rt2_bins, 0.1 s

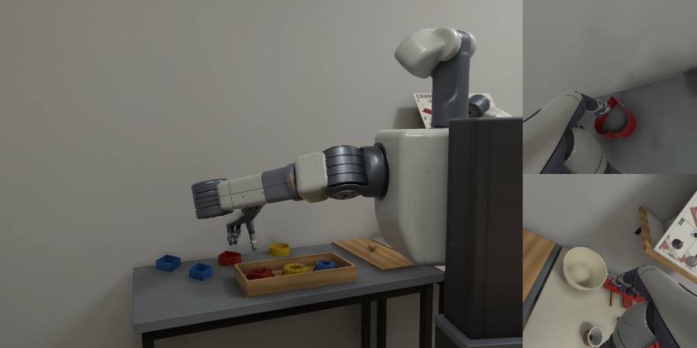R 556 -285 1141, 0 0 -100, 100 0 0, 96, tips 15 -12 123, 21 106 124, 4 106 125, -13 107 122, -28 104 102. L 605 442 881, -1 -1 -100, -75 -66 1, 96, tips 15 10 124, 24 -102 126, 6 -104 125, -10 -40 66, -22 -39 60. Base. Camera -766 445 1281, 99 -5 -11, -6 -100 -3

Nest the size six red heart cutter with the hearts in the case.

0 128 128 128 128 128 128 0 128 128 128 128 128 128 128 128 128 128 128 128 128 128 128 138 138 125 128 128 148 0 128 128 128 128 128 128 128 128 128 128 128 128 128 128 128 128 128 128
